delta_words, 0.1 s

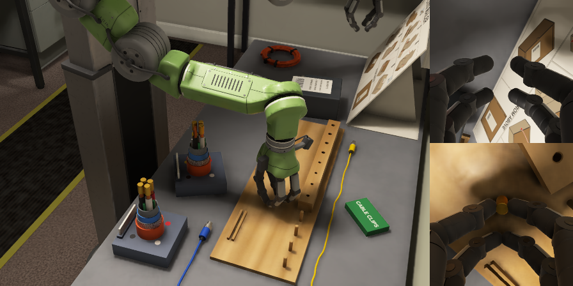R 134 792 835, 0 100 0, 57 0 -82, 8, tips 19 -11 147, 18 13 147, -18 7 146, -18 -7 146. L 442 648 1439, 0 100 0, 100 0 2, 15, tips 18 16 147, 18 -15 147, -18 -15 147, -18 15 147. Base. Camera 1626, 0 61 79, 100 0 0

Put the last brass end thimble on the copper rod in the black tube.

R up 5 close 8t500503499i500495498m500496499r500504499 L right 0 open 1t500501499i500500500m500500500r500500500 B500500500
